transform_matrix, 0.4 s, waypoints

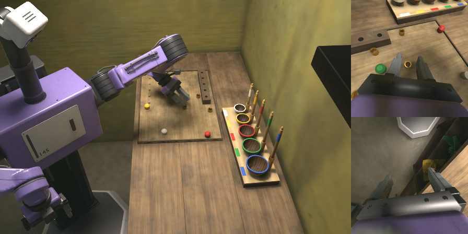R 355 -161 182, 0 0 -100, 0 100 0, 94. L 136 607 56, 73 25 -64, 33 -94 0, 40. Base. Camera 930 -194 1058, -52 49 -70, 68 73 0
right matrix: -1.000 0.001 0.000 0.355 0.001 1.000 0.001 -0.161 0.000 0.001 -1.000 0.182; gripper: 0.094
left matrix: 0.603 0.331 0.726 0.136 0.213 -0.944 0.253 0.607 0.769 0.002 -0.640 0.056; gripper: 0.040
base: 0.000 0.000 0.000

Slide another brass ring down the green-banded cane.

right matrix: -1.000 0.000 0.000 0.355 0.000 1.000 0.000 -0.161 0.000 0.000 -1.000 0.182
left matrix: 0.604 0.333 0.724 0.136 0.215 -0.943 0.255 0.608 0.767 0.002 -0.641 0.029
